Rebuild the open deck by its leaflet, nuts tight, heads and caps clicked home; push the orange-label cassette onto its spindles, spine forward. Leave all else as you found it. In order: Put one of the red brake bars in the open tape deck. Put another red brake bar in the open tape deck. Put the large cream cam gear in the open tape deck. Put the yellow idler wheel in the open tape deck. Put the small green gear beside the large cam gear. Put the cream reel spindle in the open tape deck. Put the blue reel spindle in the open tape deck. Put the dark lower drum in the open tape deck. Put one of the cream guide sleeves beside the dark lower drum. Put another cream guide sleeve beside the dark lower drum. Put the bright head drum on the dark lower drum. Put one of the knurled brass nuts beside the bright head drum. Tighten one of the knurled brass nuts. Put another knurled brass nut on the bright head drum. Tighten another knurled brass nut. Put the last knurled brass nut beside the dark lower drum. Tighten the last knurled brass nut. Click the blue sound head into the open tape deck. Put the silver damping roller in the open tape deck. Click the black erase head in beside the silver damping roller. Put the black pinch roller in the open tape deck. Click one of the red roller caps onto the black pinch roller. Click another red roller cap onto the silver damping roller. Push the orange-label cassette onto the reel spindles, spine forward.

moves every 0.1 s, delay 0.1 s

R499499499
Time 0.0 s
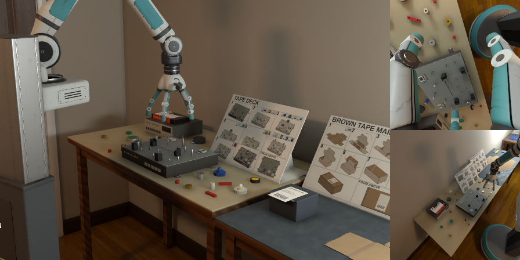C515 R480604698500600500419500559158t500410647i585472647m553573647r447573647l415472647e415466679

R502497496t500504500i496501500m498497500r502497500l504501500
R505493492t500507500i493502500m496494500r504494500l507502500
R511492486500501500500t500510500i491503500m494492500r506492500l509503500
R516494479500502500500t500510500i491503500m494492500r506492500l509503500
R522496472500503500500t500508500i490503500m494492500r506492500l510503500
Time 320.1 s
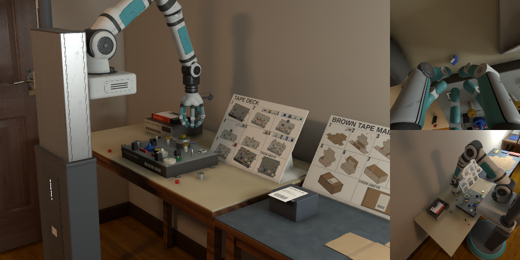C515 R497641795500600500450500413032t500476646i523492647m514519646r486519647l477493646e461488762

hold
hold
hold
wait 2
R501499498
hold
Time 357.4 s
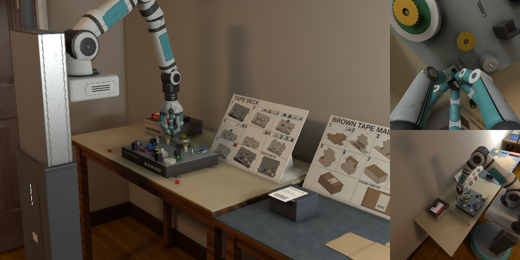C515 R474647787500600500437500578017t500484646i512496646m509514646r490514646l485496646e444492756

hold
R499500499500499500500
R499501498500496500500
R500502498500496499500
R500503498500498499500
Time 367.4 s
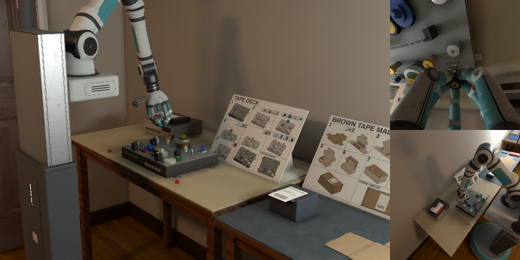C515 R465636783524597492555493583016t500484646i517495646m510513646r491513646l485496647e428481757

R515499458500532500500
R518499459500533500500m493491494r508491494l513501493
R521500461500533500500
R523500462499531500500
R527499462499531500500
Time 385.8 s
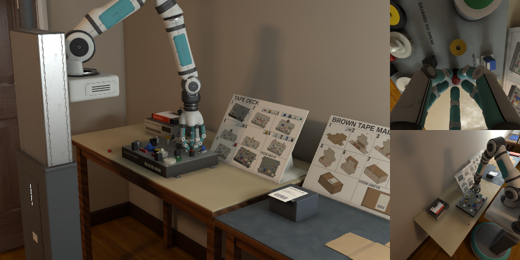C515 R497645731500600500590500456024t500480647i519494647m512516646r488516646l481494646e461487721

R482490509
R477493511
R472495514
R468497517
R462498520
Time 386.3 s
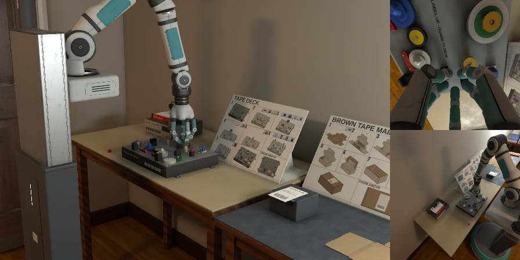C515 R486640736500600500590500456024t500480647i519494647m512516646r488516646l481494646e455481725

R458499522
R455499523
R454500524
R455499524
R455499523
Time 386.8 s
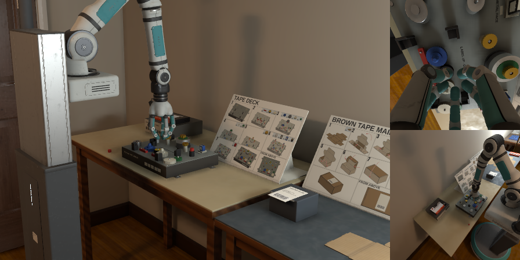C515 R463640749501600500590499456024t500480647i519494647m512516646r488516646l481494646e445478737

R454500523
R454500523
R455499524
R455499524
R455499524
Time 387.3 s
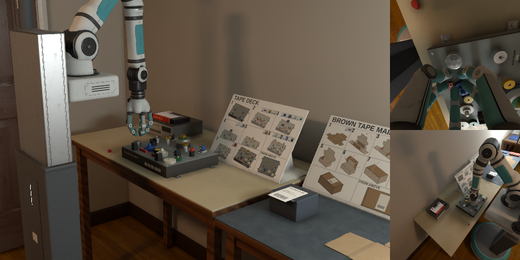C515 R438640762500600500590500456024t500480647i519494647m512516646r488516646l481494646e430477751

R456499523
R460500521
R464500519
R469501517
R474503515
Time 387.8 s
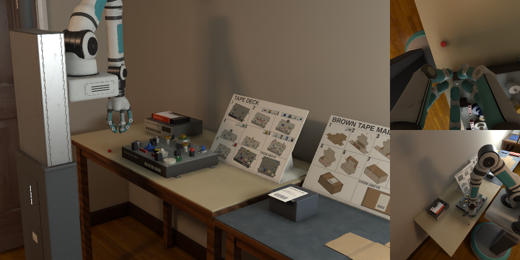C515 R415640775500600500590500456024t500480647i519494647m512516646r488516646l481494646e411477761

R479506511
R483508508
R489510505
R494511502
R497507500
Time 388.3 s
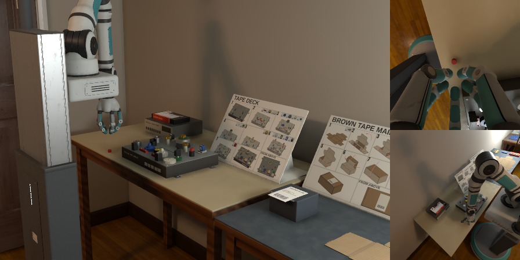C515 R404644781500600500590500456024t500480647i519494647m512516646r488516646l481494646e403481767

hold
hold
hold
hold
R500509499
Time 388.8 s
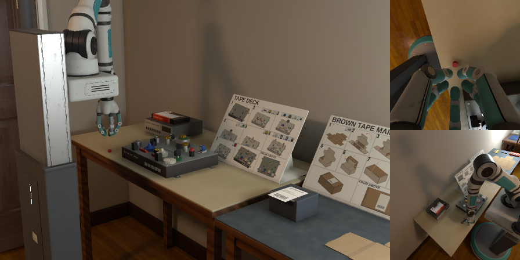C515 R404646781500600500590500456024t500480647i519494647m512516646r488516646l481494646e402483768

R500519499
R500526499
R500529499
R500528498
R500523498
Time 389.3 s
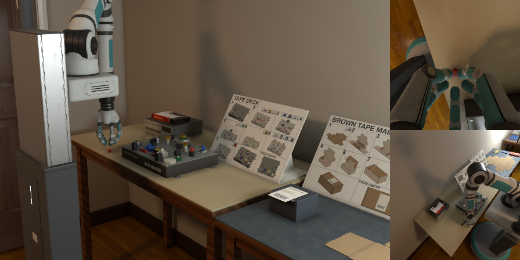C515 R404659781500600500590500456024t500480647i519494647m512516646r488516646l481494646e403493776

R500517499
R500512499
R500506498
hold
hold
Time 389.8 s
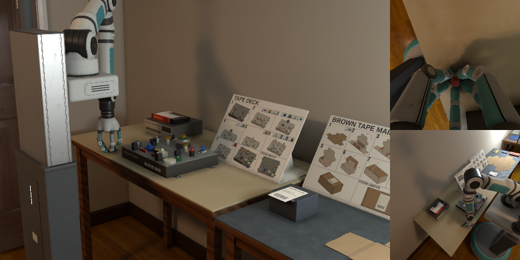C515 R404666781500600500590500456024t500480646i519494646m512516646r488516646l481494646e404502781

Rt500501500i499500500m499499500r501499500l501500500
Rt500504500i496501500m497497500r503496500l504501500
hold
Rt500504500i496502500m497497500r503496500l504501500
Rt500504500i495502500m497496500r503496500l504502500
Rt500504500r503496500l504502500
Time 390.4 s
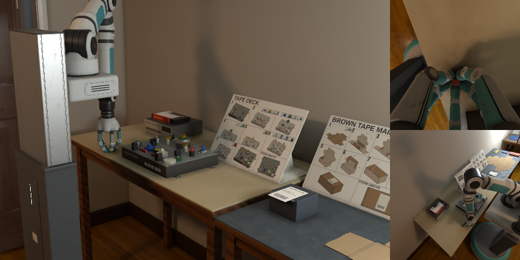C515 R404666781500600500590500456015t500484646i515495647m509513646r491512646l485495646e404502781

Rt500501500i499500500m497496500r500500499l505502500
Rt500502499i496501498m498497498r502497498l503501498
Rt500505497i492503495m495493495r505493495l507502495
Rt500508495i488504493m493491493r507490494l510503493
Ri489504494m494491494
Rt500507496
